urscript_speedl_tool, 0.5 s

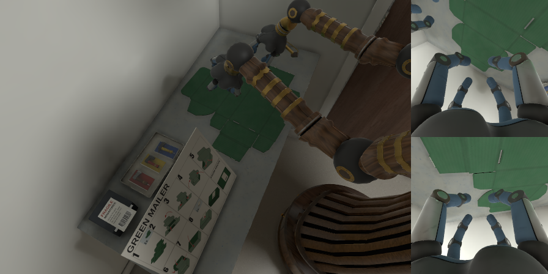R 176 860 911, -43 89 14, -89 -40 -20, 62, tips 0 -40 179, 41 0 179, 0 41 179, -41 0 179. L 18 784 720, -16 86 49, 55 49 -68, 62, tips 0 41 179, 41 0 178, 0 -41 178, -40 0 179. Base. Camera 972, -6 86 50, 100 7 0

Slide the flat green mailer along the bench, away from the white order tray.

speedl(in_tool([0.000, 0.000, 0.000, 0.00, 0.00, 0.00]), a=5) # right
rq_move(175) # right
set_thumb([0.000, 0.000, 0.000]) # right
set_index([0.000, 0.000, 0.000]) # right
set_middle([0.000, 0.000, 0.000]) # right
set_ring([0.000, 0.000, 0.000]) # right
speedl(in_tool([-0.102, 0.087, 0.031, -0.06, -0.20, 0.48]), a=5) # left
rq_move(174) # left
set_thumb([0.000, 0.000, 0.000]) # left
set_index([0.000, 0.000, 0.000]) # left
set_middle([0.000, 0.000, 0.000]) # left
set_ring([0.000, 0.000, 0.000]) # left
set_base([0.000, 0.000, 0.000])
